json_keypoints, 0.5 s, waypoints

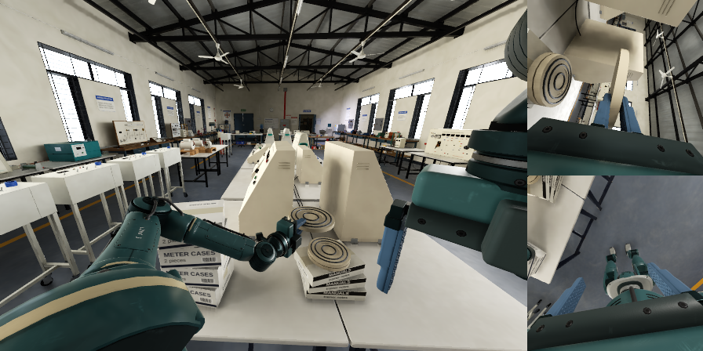R 287 28 543, 0 0 -100, 0 -100 0, 110. L 563 377 354, 100 9 0, 0 0 100, 17. Camera 93 69 699, 65 70 -29, 73 -68 0
{"right": {"points": [287.3, 27.9, 663.1, 287.3, 92.9, 543.1, 287.4, -37.1, 543.1]}, "left": {"points": [443.1, 365.6, 354.4, 562.7, 376.9, 372.4, 562.5, 377.0, 335.7]}}

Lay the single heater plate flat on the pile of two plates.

{"right": {"points": [286.9, 27.5, 663.2, 286.8, 92.6, 543.3, 286.9, -37.4, 543.1]}, "left": {"points": [503.3, 238.0, 257.4, 613.8, 284.7, 268.1, 613.9, 284.8, 248.1]}}
